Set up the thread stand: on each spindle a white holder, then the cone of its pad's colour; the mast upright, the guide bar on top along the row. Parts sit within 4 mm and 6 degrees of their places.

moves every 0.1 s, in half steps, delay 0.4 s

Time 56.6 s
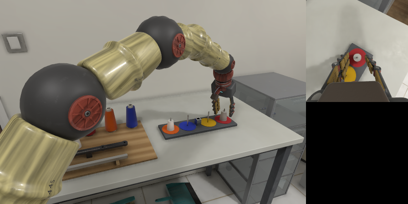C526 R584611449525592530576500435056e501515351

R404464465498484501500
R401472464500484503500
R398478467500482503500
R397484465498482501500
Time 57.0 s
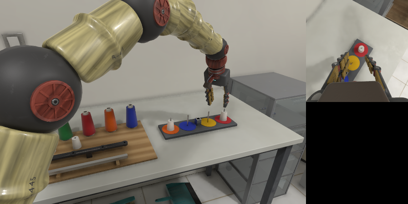C526 R571596443524592531579500439056e491500343

R397492465498482501500
R397494468498482501500
R395498467498482501500
R395500467500482503500
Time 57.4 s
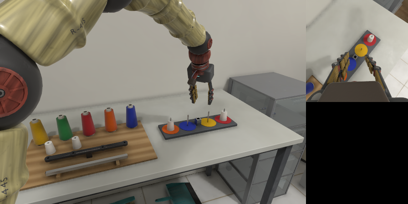C526 R550589436520592534586500449056e479487333

R395504467500482503500
R398504467498482501500
R397508468498482501500
R398508470500482500500
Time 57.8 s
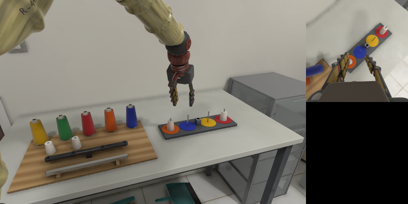C526 R528589430516592536592499460056e467479324

R397510468498482501500
R397508468500482503500
R398510467500482503500
R399510468501482502500
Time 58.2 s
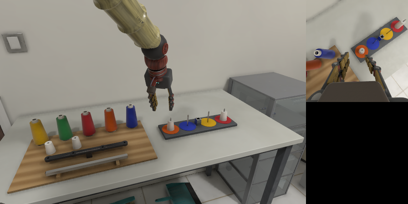C526 R506590423511592537596500473056e458474315

R398510470498482501500
R398510470498480501500
R397510468498480501500
R398510467500482503500
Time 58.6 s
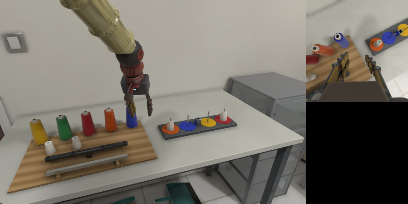C526 R483593416506592538599500486056e450471307

R399508468500482503500
R398508470500482503500
R398510470501484502500
R401510470501486502500
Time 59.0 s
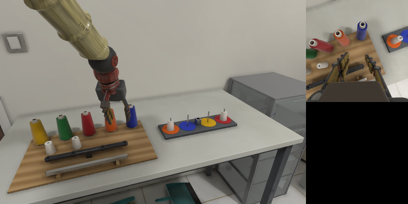C526 R461596410501592538600499500056e444470300

R409510471498488501500e489504493
R423510478e489506499
R442512486e489506506
R460512492500498503500
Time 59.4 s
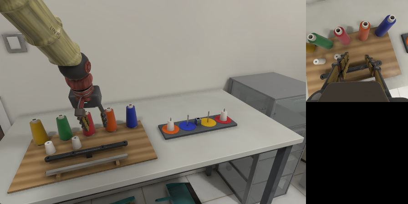C526 R439599404496592539599499512056e440469295

R477510498
R491506502
R498502501
hold
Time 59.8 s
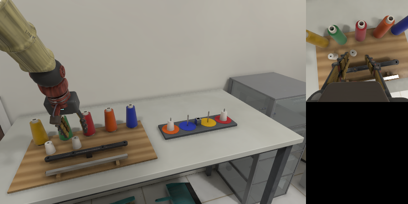C526 R422602399494592538599499517056e438470293

R502498499
hold
hold
hold
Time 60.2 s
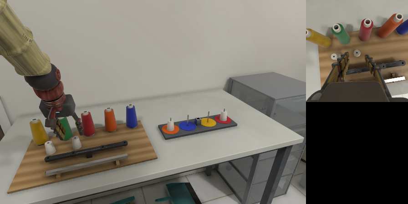C526 R419604399493592538598500518056e437470295

hold
hold
R504498499
hold
R504498499
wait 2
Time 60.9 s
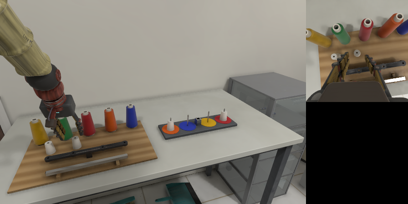C526 R419604399493592538598500518056e437470295

R500508503
R499522508
R498538517
R499546521
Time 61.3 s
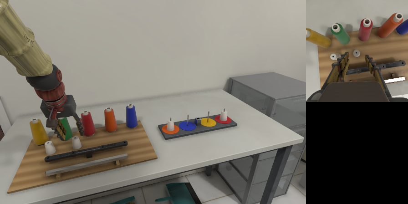C526 R419604399493592538598500518056e437470295

R500542518
R499530511
R499520508
R501512504
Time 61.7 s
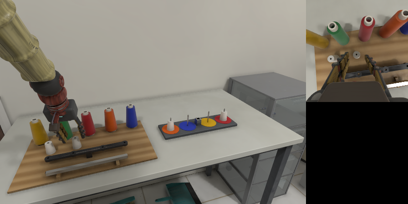C526 R419611402493592538598500518056e436472301

R501506502
hold
hold
hold
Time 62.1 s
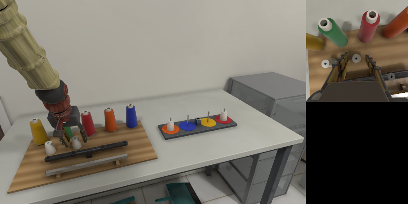C526 R418618405493592538598500518056e435475309

R502498499500500500468
hold
hold
hold
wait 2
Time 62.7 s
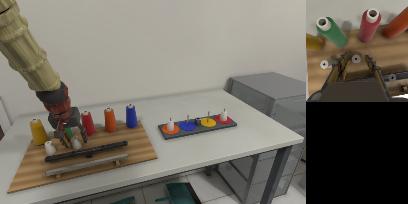C526 R418618405493592538598500518056e435476310

hold
hold
hold
R502496499500500500492
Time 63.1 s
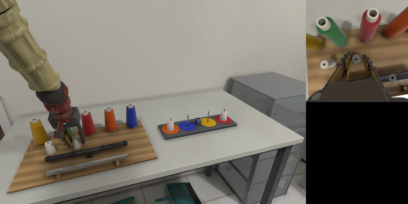C526 R418618405493592538598500518034e435476310

R502492499
R500484497
R507474499
R521464504
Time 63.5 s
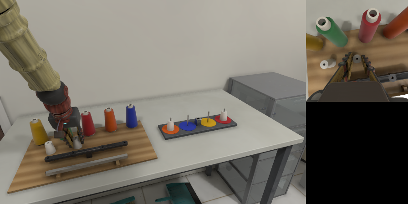C526 R418618405493592538598500518030e435476310

R544462510500502500500
R571466517500506500500
R589474523500510500500
R600478527500516500500
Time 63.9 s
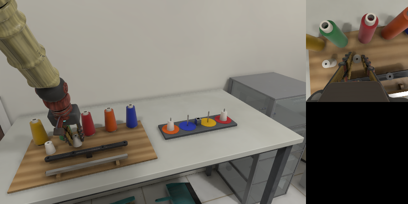C526 R419615405493592538598500518030e435475308

R605482528502518499500
R604484526500520497500
R604482526500520497500
R604482526499520498500
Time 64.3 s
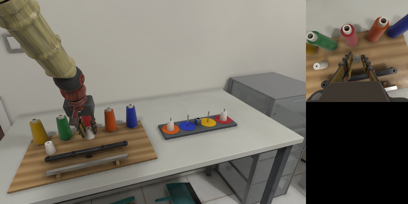C526 R435608409494592538599501513030e439473306

R604484526500520500500
R604484526502520499500
R604484526500520497500
R601482526500520497500
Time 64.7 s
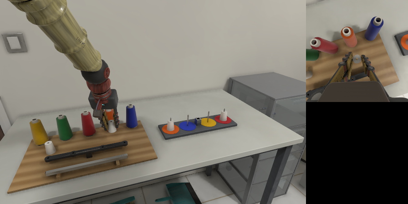C526 R457605416500592538600501499030e444474309

R601482526500520497500
R601482526500520497500
R603484525502520499500
R601482526502520499500
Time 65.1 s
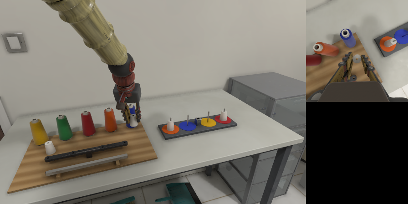C526 R480602421505593537599501484030e450475314

R601482526500520497500
R601482526500520497500
R601482526502520499500
R600482524502518499500
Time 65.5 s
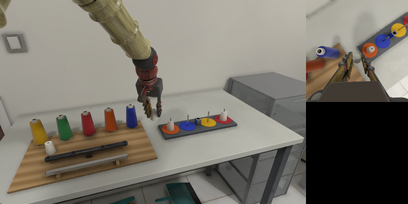C526 R502599427510592537595501470030e458477320

R600480524500518497500
R598482526500520497500
R600482527502520499500
R598484526502518499500
